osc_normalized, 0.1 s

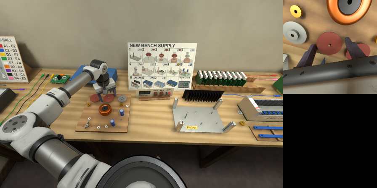R 742 203 34, 0 -1 -100, -52 86 -1, 76. Base. Head 0 48. Camera 249 0 613, 67 0 -74, 0 -100 0

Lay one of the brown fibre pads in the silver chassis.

[0.001, 0.001, -0.002, 0.000, 0.000, 0.000, 0.00, 0.000, 0.000, 0.000, 0.000, 0.000]
